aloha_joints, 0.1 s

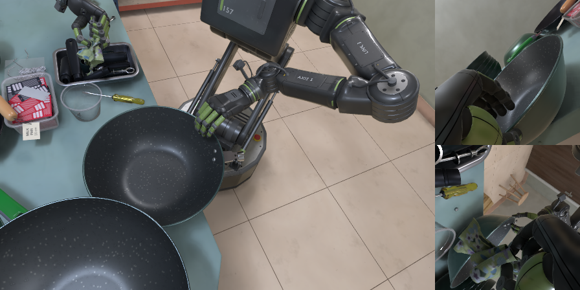R joints 113 92 -120 111 -29 55 3, 418 -287 187, 79 55 -28, -62 72 -33, 0, tips 18 37 106, 19 51 108, 7 45 62, -10 43 56, -22 42 51. L joints 99 43 -132 142 -10 -70 103, 410 76 109, 52 -14 -85, -72 47 -51, 26, tips 15 -26 124, 21 -67 125, 4 -67 125, -12 -68 121, -28 -70 109. Torso joints 276. Camera 849 244 750, -53 -15 -83, -48 86 16
[1.733, 0.742, -2.296, 2.481, -0.181, -1.227, 1.793, 0.27, 0.015, -0.026, 0.124, 0.021, -0.067, 0.125, 0.004, -0.067, 0.125, -0.012, -0.068, 0.121, -0.028, -0.070, 0.109, 1.965, 1.613, -2.098, 1.934, -0.509, 0.963, 0.058, 0.00, 0.018, 0.037, 0.106, 0.019, 0.051, 0.108, 0.007, 0.045, 0.062, -0.010, 0.043, 0.056, -0.022, 0.042, 0.051, 0.276]

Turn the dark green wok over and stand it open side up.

[1.883, 0.832, -2.203, 2.482, 0.163, -1.031, 1.642, 0.27, 0.015, -0.026, 0.124, 0.021, -0.067, 0.125, 0.003, -0.067, 0.125, -0.012, -0.068, 0.121, -0.028, -0.069, 0.110, 1.940, 1.559, -2.128, 2.041, -0.526, 0.810, 0.085, 0.00, 0.020, 0.053, 0.097, 0.022, 0.036, 0.097, 0.007, 0.045, 0.062, -0.010, 0.043, 0.056, -0.021, 0.042, 0.051, 0.276]
